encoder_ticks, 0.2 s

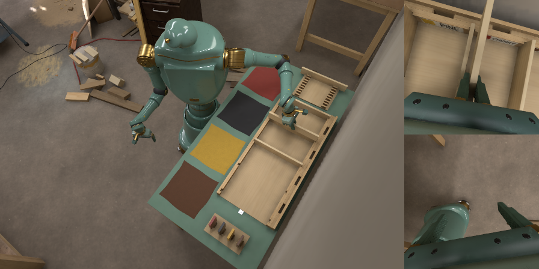R joints 3 -3 18 105 135 125 117, 342 -329 722, 0 0 -100, 0 -100 0, 110. L joints -37 52 44 120 77 -105 96, 281 592 910, 18 34 -92, 88 -47 0, 11. Torso joints 339. Base. Camera 1109 303 2396, -44 -14 -89, -12 99 -9
2080,2019,2257,3245,3581,3475,3380,110,1627,2642,2549,3409,2927,848,3138,11,339,0,0,2048

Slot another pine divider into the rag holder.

2080,2018,2259,3243,3582,3472,3381,110,1708,2725,2432,3390,2937,842,3232,0,340,0,0,2048
